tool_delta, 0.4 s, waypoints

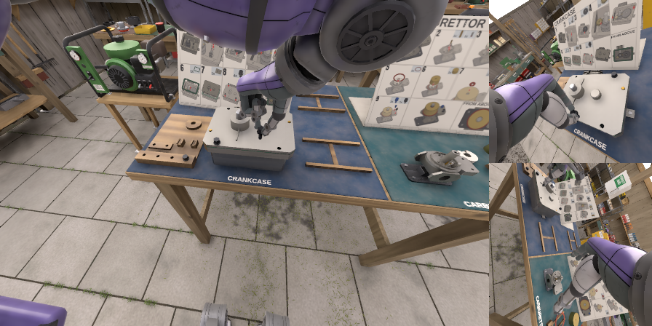R 413 113 110, 36 91 23, -54 0 84, 96, tips 15 -12 123, 21 106 124, 4 106 125, -13 107 122. L 33 207 264, -4 100 4, 64 6 -77, 2, tips 15 -34 124, 16 -56 125, 6 -45 62, -10 -43 55. Base. Camera 356, 0 77 63, 100 0 0

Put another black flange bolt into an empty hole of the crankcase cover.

R500500500500500500500t500500500 L527529508500498454498t501488496i502512495m500501501r500500500 B500500500
